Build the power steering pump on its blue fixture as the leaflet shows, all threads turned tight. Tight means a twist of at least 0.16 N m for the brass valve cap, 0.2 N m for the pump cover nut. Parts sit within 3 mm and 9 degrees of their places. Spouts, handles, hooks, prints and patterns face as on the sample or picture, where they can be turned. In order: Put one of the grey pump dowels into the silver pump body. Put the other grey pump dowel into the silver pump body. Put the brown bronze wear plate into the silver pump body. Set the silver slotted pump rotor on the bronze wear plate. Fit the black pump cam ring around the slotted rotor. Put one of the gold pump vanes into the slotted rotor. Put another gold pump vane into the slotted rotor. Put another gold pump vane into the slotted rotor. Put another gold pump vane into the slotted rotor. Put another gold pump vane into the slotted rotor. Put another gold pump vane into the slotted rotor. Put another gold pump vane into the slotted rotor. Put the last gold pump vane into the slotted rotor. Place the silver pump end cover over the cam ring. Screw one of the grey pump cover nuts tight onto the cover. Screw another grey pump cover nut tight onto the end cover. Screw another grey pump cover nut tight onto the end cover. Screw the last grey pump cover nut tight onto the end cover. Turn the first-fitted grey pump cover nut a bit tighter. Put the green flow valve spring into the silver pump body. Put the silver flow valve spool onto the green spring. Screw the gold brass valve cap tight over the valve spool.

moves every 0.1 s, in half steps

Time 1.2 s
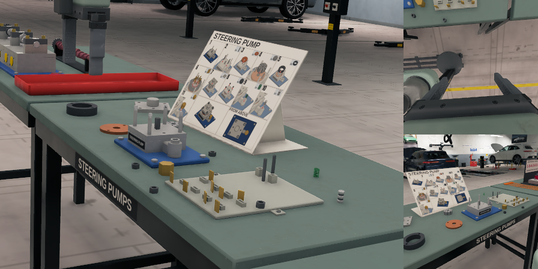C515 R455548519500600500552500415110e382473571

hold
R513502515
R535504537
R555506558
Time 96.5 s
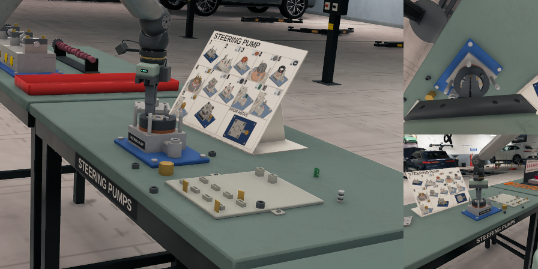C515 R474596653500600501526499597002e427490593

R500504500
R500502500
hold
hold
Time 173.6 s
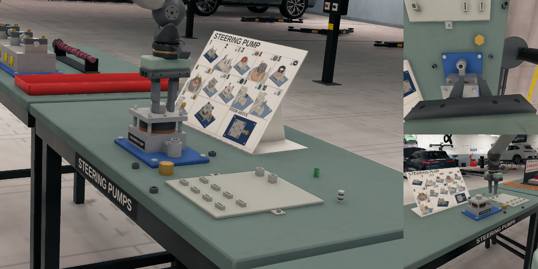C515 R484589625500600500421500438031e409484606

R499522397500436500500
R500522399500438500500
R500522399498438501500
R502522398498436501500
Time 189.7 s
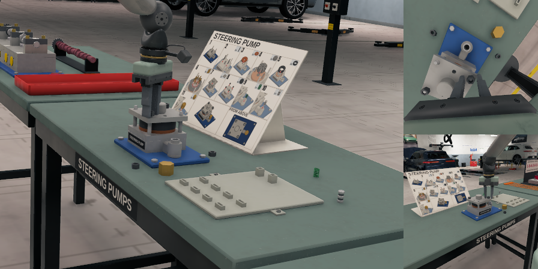C515 R476594637500600500465500406028e409484605

R500500500502386499500
R500500500502386499500
R500500500500388500500
R500500500500388500500
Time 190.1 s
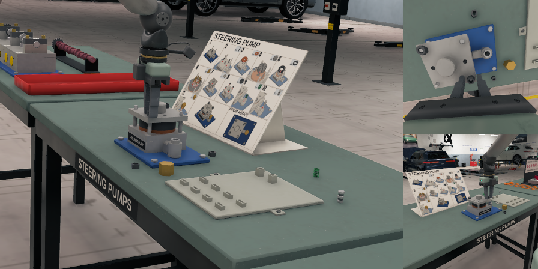C515 R476593637500600500541500409028e411483601

R500500500500388500500
R500500500500388500500
R500502500500388500500
R500500500500388500500
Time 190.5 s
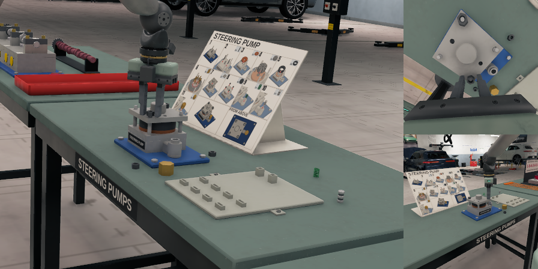C515 R476594637500600500598500482028e414484596

R500500500500386500500
R500500500500388500500
R499500498500388500500
R500500500500388500500
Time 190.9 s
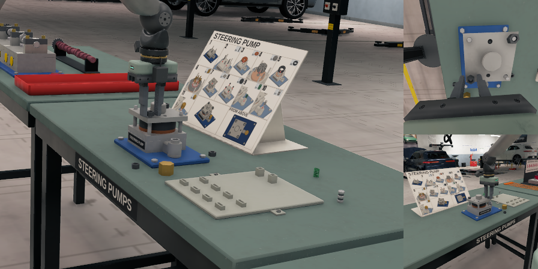C515 R476594637500600500583500556028e417484592

R500500500500388500500
R500500500500388500500
R500500500500390500500
R500500500500426500500
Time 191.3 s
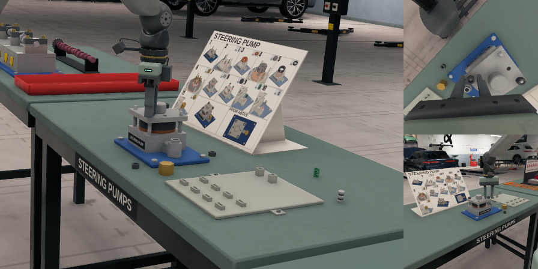C515 R476594637500600499505501600028e420485587

R500500500502472499472
hold
hold
hold
R500500500500504500500
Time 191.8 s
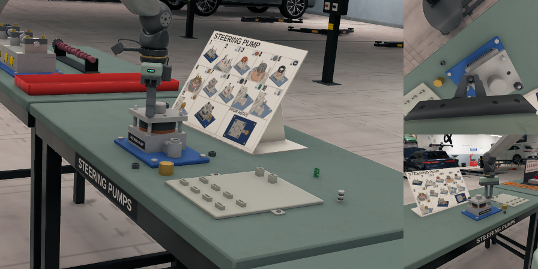C515 R476594637500600500499500600016e420485587

R500500500501540502500
R500500500501586502500
R500500500500606500500
R500500500500612500500
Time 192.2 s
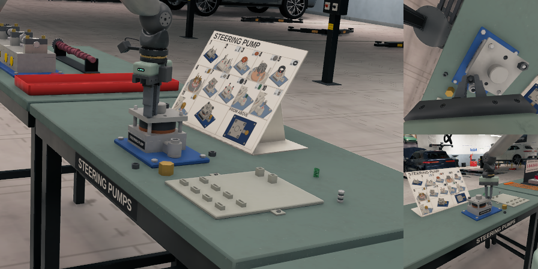C515 R476594637500600500542500591016e418484590

R500500500500612500500
R500500500500612500500
R500500500500614500500
R500500500500612500500
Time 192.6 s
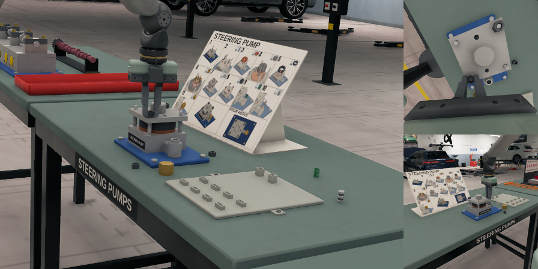C515 R476594637500600500599500516016e415484594

R500500500500612500500
R500500500500612500500
R500500500500612500500
R500500500500610500500
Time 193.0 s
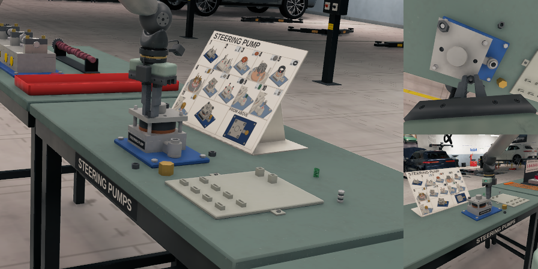C515 R476594637500600500576500435016e412483599

R500500500500586500500
R500500500500556500500
R500500500500542500500
R500500500500538500500
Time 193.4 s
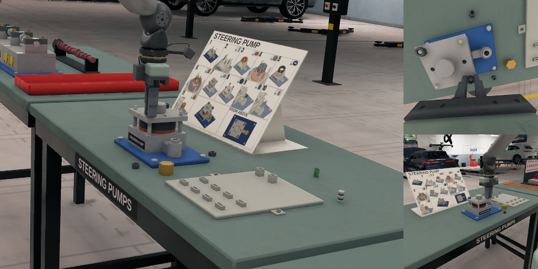C515 R476594637500600500534500406016e411483601

R500500500500536500500
R500500500500536500500
R500500500500536500500
R500500500500538500500
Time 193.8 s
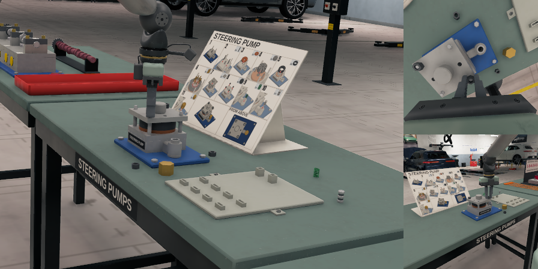C515 R476594637500600500510500400016e410483602

R500500500500538500500
R500500500500536500500
R500500500500536500500
R500500500500538500500
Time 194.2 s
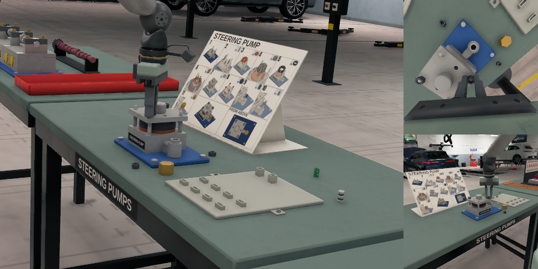C515 R476594637500600500477500403016e409484604

R500500500500564500500
R500500500500594500500
R500500500500608500500
R500500500500612500500
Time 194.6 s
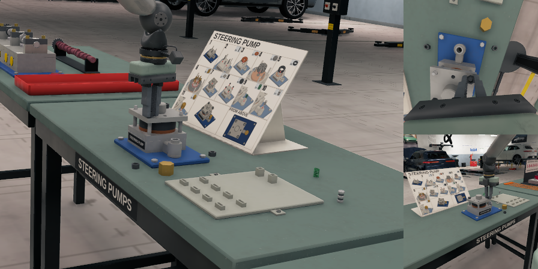C515 R476594637500600500430500429016e408484607

R500500500500612500500
R500500500500612500500
R500500500500612500500
R500500500500610500500
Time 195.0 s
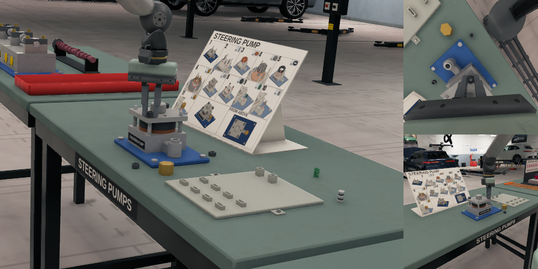C515 R476594637500600500402500518016e405485612

R500500500500574500500
R500500500500528500500
hold
hold
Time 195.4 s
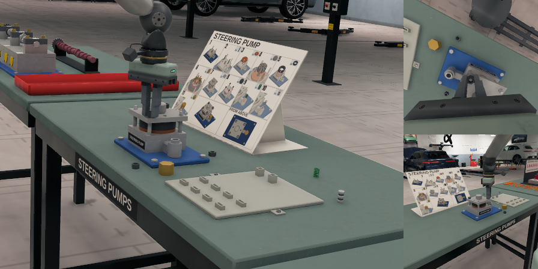C515 R476594637500600500413500549016e404485614

R500500500500500500512
hold
hold
hold
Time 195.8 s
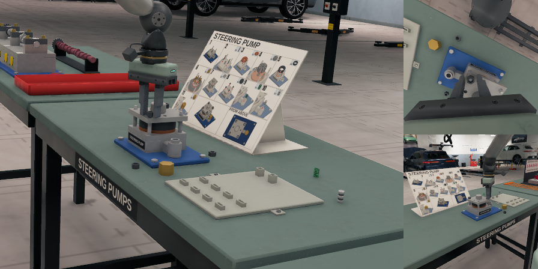C515 R476594637500600500413500549028e404485614

R500500500500482500500
R500500500500438500500
R500500500500400500500
R500500500500388500500
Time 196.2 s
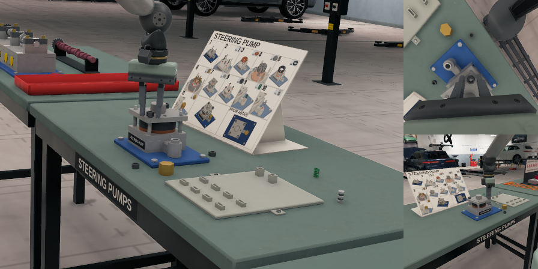C515 R476594637500600500400500497028e405485612

R500500500501388502500
R500500500501388502500
R500500500500388500500
R498500501500388500500
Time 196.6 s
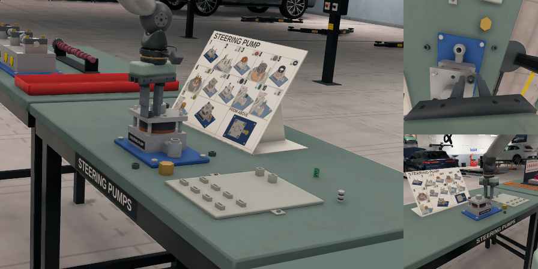C515 R476594637500600500429500429028e408484607

R500500500500386500500
R500500500502388499500
R500500500501388502500
R500500500500386500500
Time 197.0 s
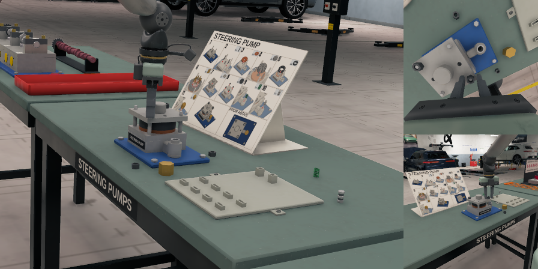C515 R476594638500600500520500402028e411484602

R500500500500386500500
R499500498500388500500
R500500500500388500500
R500500500500388500500
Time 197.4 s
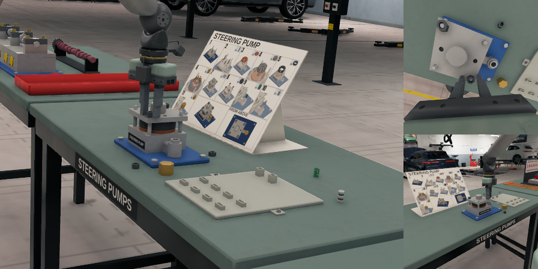C515 R476594637500600500588500452028e413483598

R500500500500388500500
R500502500500388500500
R500500500500386500500
R500500500500386500500
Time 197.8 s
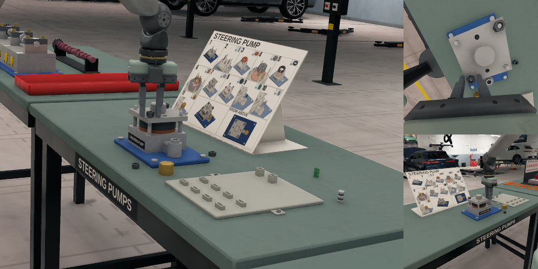C515 R476594637500600500593500537028e416484594

R500500500500388500500
R500500500500388500500
R500500500500388500500
R500500500501388502500
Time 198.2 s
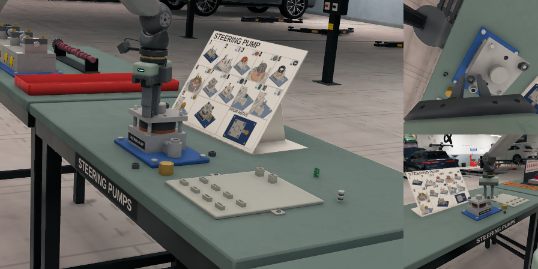C515 R476594637500600500542500591028e419485589

R500500500501406502500
R500500500500450500500
R500500500500486500472
hold
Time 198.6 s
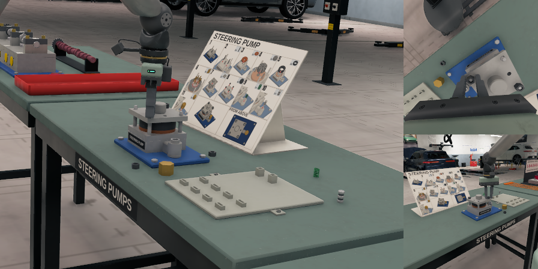C515 R476594637499600500499500600016e421485586

hold
hold
R500500500500518500500
R500500500500564500500
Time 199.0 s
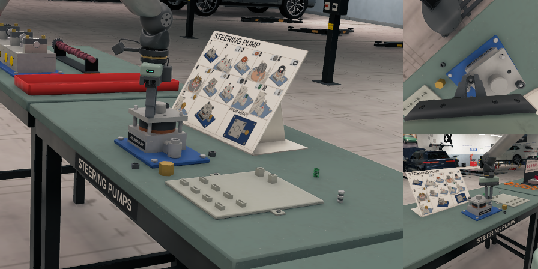C515 R476594637499600500511500599016e420485587

R500500500500600500500
R500500500499612498500
R500500500499612498500
R500500500500612500500
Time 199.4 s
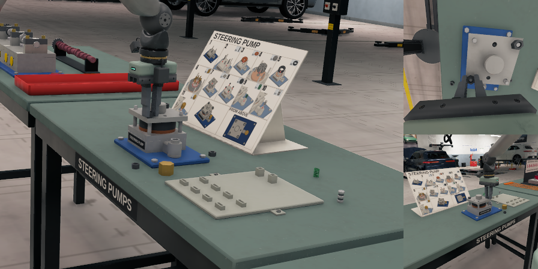C515 R476594638499600500583500556016e417484591

R500500500500612500500
R500500500498612501500
R500500500498614501500
R499500498498614501500
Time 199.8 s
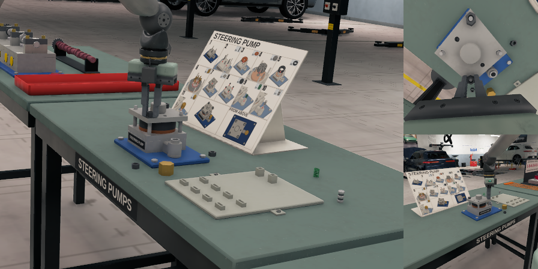C515 R476594638500600501596500473016e414484596

R499500498498612501500
R499500498498612501500
R499500498498614501500
R500500500498612501500
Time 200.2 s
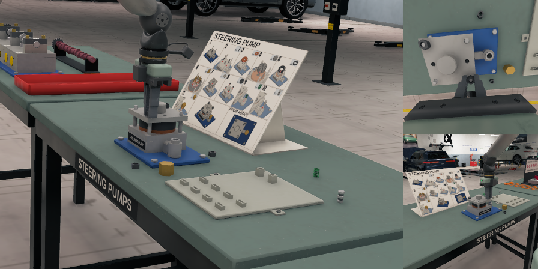C515 R476594637500600500541500409016e412483600

R498500501499612503500
R498500501501612502500
R498500501501614502500
R498500501501614502500
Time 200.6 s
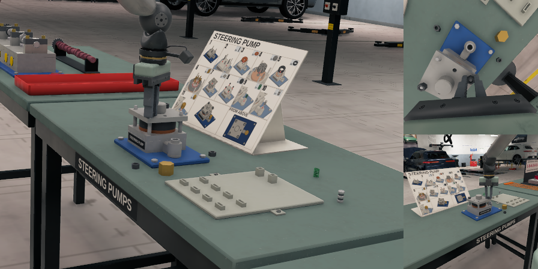C515 R476594637500600500456500410016e409484604

R498500501501612502500
R498500501501612502500
R498500501501612502500
R500500500500614500500
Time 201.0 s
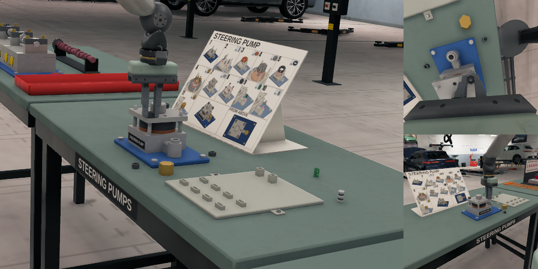C515 R476594637500600500403500475016e407484609

R500500500500614500500
R500500500500612500500
R500500500500594500500
R500500500500550500500e491504518
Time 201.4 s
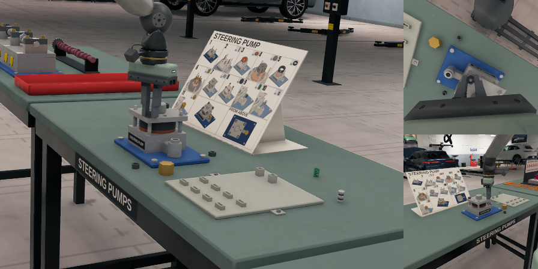C515 R476594637500600500412500548016e404485614

hold
hold
R500500500500500500512
hold
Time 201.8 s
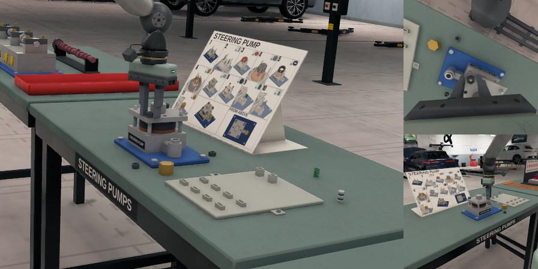C515 R476594637500600500413500550028e404486615

R500500500500496500500
R500500500500460500500
R500500500500414500500
R500500500500392500500
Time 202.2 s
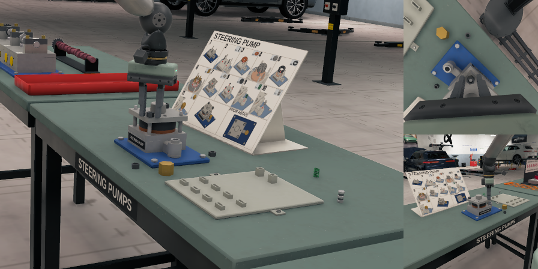C515 R476594637500600500402500519028e405485613

R500500500502388499500
R500500500500388500500
R500500500500388500500
R501500502501388502500
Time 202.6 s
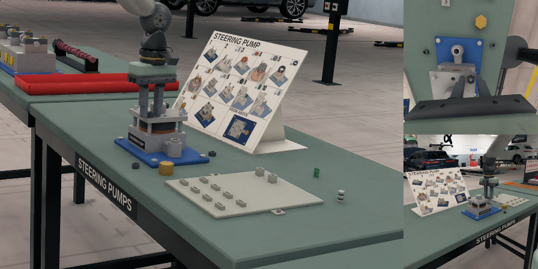C515 R476594638500600500429500429028e407484608

R499498498501388502500
R500498500500388500500
R500500500500388500500
R500502500500388500500
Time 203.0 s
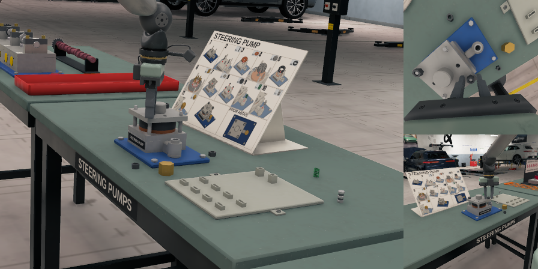C515 R476594637500600500509500400028e410484603

R500500500500386500500
R500500500500388500500
R500500500500388500500
R500500500501388502500
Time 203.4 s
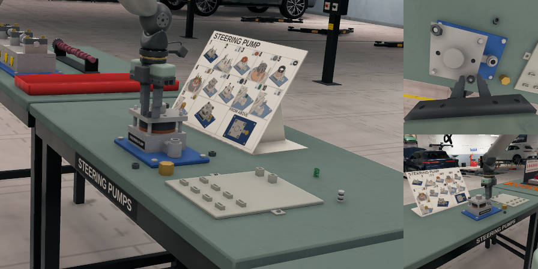C515 R476594637500600500582500443028e413483599

R500500500501386502500
R500502500500386500500
R500500500502388499500
R500500500502388499500
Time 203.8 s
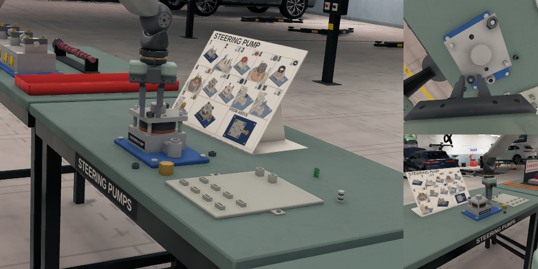C515 R476594637500600500597500526028e415484595

R500500500500388500500
R500500500500388500500
R500500500500388500500
R499500498500388500500
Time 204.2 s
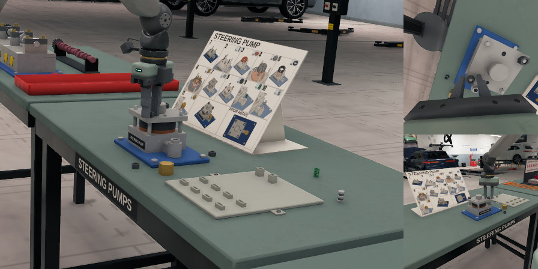C515 R476594637500600500552500585028e418484590

R500500500500390500500
R500500500500426500500
R500500500500472500472
hold
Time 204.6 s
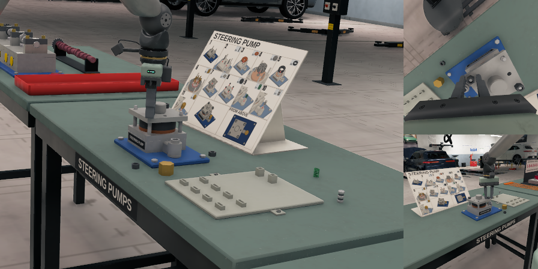C515 R476594637500600500499500600016e420485587

hold
hold
R500500500502504499500
R500500500500540500500
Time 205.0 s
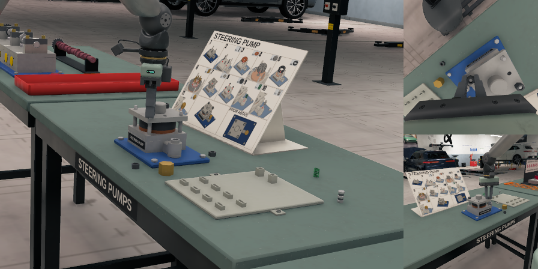C515 R476594637500600500500500600016e420485587

R500500500500586500500
R500500500500608500500
R500500500500612500500
R500500500500612500500
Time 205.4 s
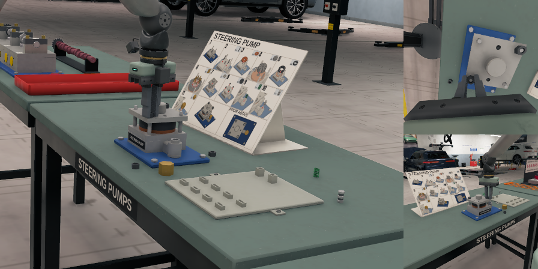C515 R476594638500600500576500565016e418484591

R500500500500612500500
R500500500500612500500
R499500498500612500500
R499500498500612500500
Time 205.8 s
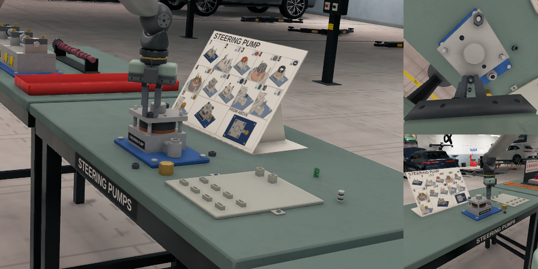C515 R476594638500600500600500495016e415484596

R499500498500614500500
R499500498498614501500
R499500498498612501500
R499500498498612501500
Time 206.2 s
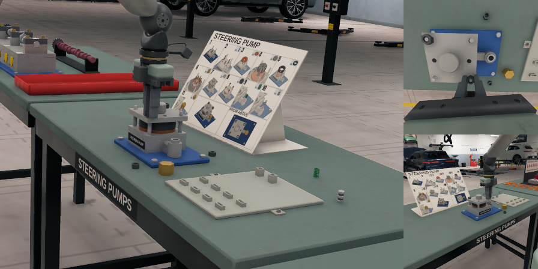C515 R476594638500600500551500414016e412484600

R499500498498612501500
R498500501498612501500
R498500501498614501500
R498500501498614501500
